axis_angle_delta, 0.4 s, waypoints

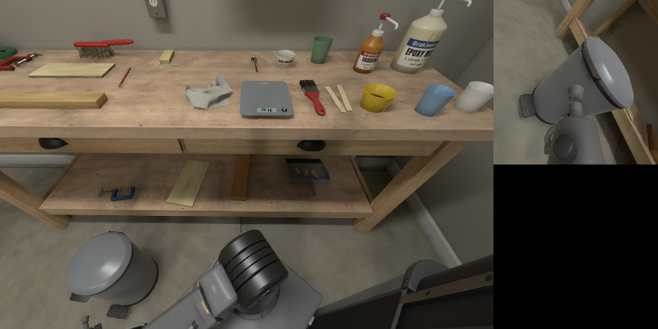R 469 449 337, 96 -11 -25, 16 -53 83, 40. Base. Camera -8 94 1253, 44 -49 -75, -74 -67 0

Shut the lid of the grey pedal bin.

position: -4.1 1.3 1.0; rotation: -0.44 -0.60 -0.66 2.1
base: 0.0 0.0 0.0
